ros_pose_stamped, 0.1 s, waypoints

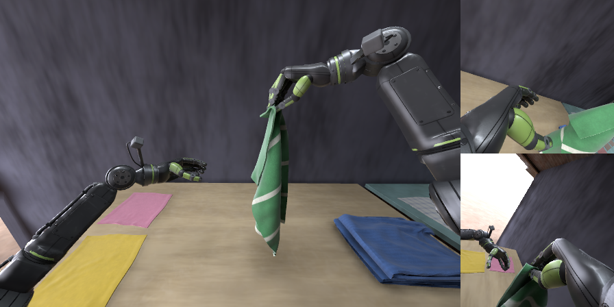R 545 -117 1381, 21 51 -83, 48 69 54, 0, tips 18 38 124, 22 53 126, 4 48 125, -13 47 122, -27 49 109. L 587 101 1167, -1 -97 -26, -100 1 0, 78, tips 15 0 124, 21 -93 126, 4 -93 125, -13 -93 121, -27 -93 108. Base. Head 0 20. Camera 117 0 1405, 94 0 -35, 0 -100 0
right_pose: {position: {x: 0.5453, y: -0.1172, z: 1.3809}, orientation: {x: 0.270, y: 0.918, z: 0.288, w: 0.028}}
right_gripper: {position: 0.0000}
right_thumb: {thumb_x: 0.0183, thumb_y: 0.0384, thumb_z: 0.1244}
right_index: {index_x: 0.0216, index_y: 0.0530, index_z: 0.1264}
right_middle: {middle_x: 0.0041, middle_y: 0.0479, middle_z: 0.1246}
right_ring: {ring_x: -0.0127, ring_y: 0.0470, ring_z: 0.1219}
right_little: {little_x: -0.0272, little_y: 0.0490, little_z: 0.1088}
left_pose: {position: {x: 0.5866, y: 0.1009, z: 1.1672}, orientation: {x: 0.559, y: -0.563, z: 0.429, w: 0.431}}
left_gripper: {position: 0.0783}
left_thumb: {thumb_x: 0.0151, thumb_y: 0.0000, thumb_z: 0.1242}
left_index: {index_x: 0.0212, index_y: -0.0934, index_z: 0.1256}
left_middle: {middle_x: 0.0040, middle_y: -0.0931, middle_z: 0.1253}
left_ring: {ring_x: -0.0126, ring_y: -0.0935, ring_z: 0.1214}
left_little: {little_x: -0.0271, little_y: -0.0933, little_z: 0.1077}
base: {forward: 0.0000, left: 0.0000, turn_left: 0.000}
head: {pan: 0.000, tilt: 0.350}

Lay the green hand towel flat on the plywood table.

right_pose: {position: {x: 0.5433, y: -0.1192, z: 1.3729}, orientation: {x: 0.354, y: 0.909, z: 0.216, w: 0.044}}
right_thumb: {thumb_x: 0.0196, thumb_y: 0.0716, thumb_z: 0.1077}
right_index: {index_x: 0.0189, index_y: 0.0299, index_z: 0.1155}
right_middle: {middle_x: 0.0053, middle_y: 0.0405, middle_z: 0.1207}
right_ring: {ring_x: -0.0127, ring_y: 0.0478, ring_z: 0.1218}
right_little: {little_x: -0.0275, little_y: 0.0498, little_z: 0.1092}
left_pose: {position: {x: 0.5868, y: 0.1007, z: 1.1671}, orientation: {x: 0.560, y: -0.563, z: 0.429, w: 0.430}}
left_thumb: {thumb_x: 0.0151, thumb_y: 0.0000, thumb_z: 0.1243}
left_index: {index_x: 0.0212, index_y: -0.0936, index_z: 0.1256}
left_middle: {middle_x: 0.0041, middle_y: -0.0930, middle_z: 0.1252}
left_ring: {ring_x: -0.0125, ring_y: -0.0931, ring_z: 0.1215}
left_little: {little_x: -0.0274, little_y: -0.0952, little_z: 0.1075}
base: {forward: 0.0001, left: 0.0000, turn_left: 0.000}
head: {pan: 0.000, tilt: 0.359}
